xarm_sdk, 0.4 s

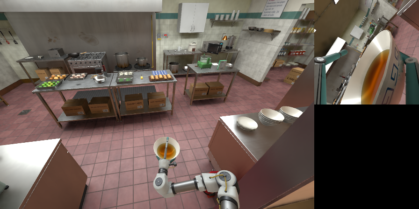R 691 -83 163, 98 -19 -5, -5 1 -100, 139, tips 0 -76 199, 66 38 199, -66 38 199. Base. Head 0 36. Camera 115 -7 984, 81 0 -59, 0 -100 0
arm.set_servo_cartesian([691.3, -83.4, 162.6, -92.8, 0.1, -101.1])
arm.set_gripper_position(677)
arm.move_thumb(0.0, -76.0, 199.2)
arm.move_index(65.9, 38.1, 199.4)
arm.move_middle(-65.8, 37.8, 199.4)
base.move(0.0, 0.0, 0.0)
head.move(0.0, 36.1)

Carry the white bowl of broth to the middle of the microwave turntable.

arm.set_servo_cartesian([691.3, -82.8, 163.5, -93.1, 0.1, -101.1])
arm.set_gripper_position(605)
arm.move_thumb(0.0, -76.6, 199.2)
arm.move_index(61.8, 33.9, 200.5)
arm.move_middle(-61.2, 33.9, 200.8)
base.move(9.2, 3.4, -0.2)
